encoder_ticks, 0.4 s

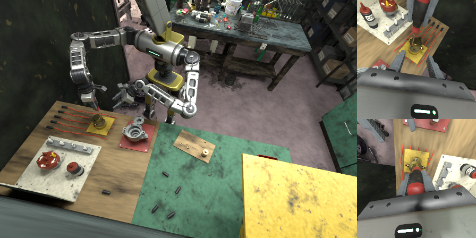R joints 100 26 -93 76 -81 93 -79, 523 -126 240, 0 0 -100, 77 63 0, 29. L joints 64 26 -71 120 -141 66 42, 443 -59 216, 53 -58 -61, -74 -67 0, 56. Torso joints 476. Base. Camera 835 490 996, -52 -19 -83, -47 88 9
3189,2340,987,2908,1122,3112,1145,29,2779,2349,1241,3416,448,2802,2524,56,476,0,0,2048

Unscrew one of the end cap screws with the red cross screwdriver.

3200,2338,971,2912,1134,3103,1727,19,2779,2349,1241,3417,448,2803,2524,56,476,0,0,2048
